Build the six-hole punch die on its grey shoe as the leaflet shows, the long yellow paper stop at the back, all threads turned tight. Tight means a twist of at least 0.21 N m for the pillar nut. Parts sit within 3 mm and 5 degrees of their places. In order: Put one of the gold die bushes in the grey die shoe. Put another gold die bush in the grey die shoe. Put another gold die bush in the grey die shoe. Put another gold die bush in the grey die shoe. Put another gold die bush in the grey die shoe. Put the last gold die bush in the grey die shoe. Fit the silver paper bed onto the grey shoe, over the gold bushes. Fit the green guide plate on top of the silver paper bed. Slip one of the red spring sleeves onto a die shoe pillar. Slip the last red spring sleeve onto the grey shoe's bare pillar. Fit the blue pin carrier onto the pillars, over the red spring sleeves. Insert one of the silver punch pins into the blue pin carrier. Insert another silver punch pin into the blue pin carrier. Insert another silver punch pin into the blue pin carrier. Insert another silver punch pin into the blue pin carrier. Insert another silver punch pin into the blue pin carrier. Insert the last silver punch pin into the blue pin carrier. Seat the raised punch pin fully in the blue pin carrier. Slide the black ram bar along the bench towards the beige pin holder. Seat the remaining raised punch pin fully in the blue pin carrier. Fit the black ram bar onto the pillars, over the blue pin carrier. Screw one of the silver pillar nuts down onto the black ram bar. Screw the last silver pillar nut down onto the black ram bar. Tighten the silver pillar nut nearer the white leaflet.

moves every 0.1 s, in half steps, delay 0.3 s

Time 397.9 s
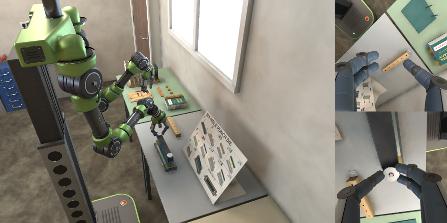C536 R483756554499600500402499478019t500480644i512516646m488517646e426706473 L466708607500600500546500589044t500531645i512470647m488470646e395707569

R499498498500538500500
hold
hold
hold
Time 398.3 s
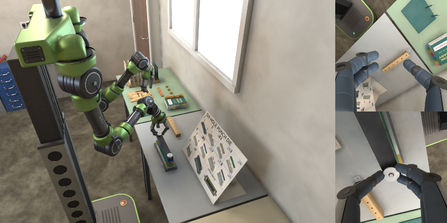C536 R483756554499600500400499497019t500480644i512516646m488517646e427706476 L466708607500600500546500589044t500531645i512470647m488470646e395707569

hold
hold
R499498498500518500500
R499498498499534498500
